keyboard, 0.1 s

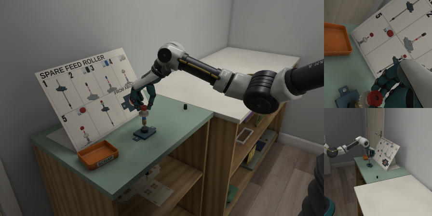R -71 405 795, 0 100 0, -100 0 5, 20, tips 12 29 124, 21 64 126, 4 62 126, -12 56 122, -28 58 109. Base. Camera 524, 0 46 89, 100 1 0

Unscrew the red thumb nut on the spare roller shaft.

> z4 thumb 1 -2 0 index 0 3 0 middle 0 3 0 ring 0 3 0 little 0 3 0
